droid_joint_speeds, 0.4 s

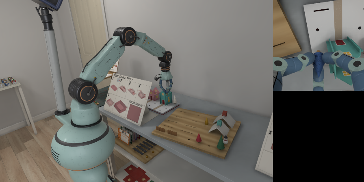R joints 4 42 79 0 53 -56, 590 -38 153, 1 0 -100, 62 79 1, 15, tips 0 -15 146, 13 8 146, -14 8 146. Torso joints 306. Base. Camera -400 -899 701, 59 72 -38, 74 -66 -10

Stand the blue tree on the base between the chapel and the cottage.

[-0.38, -0.04, 0.03, -0.06, 0.01, 0.37, 1.00, 0.000, 0.000, 0.000, 0.000, 0.000, 0.000, 0.000, 0.000, 0.000, 0.000, 0.000, 0.000, 0.000]
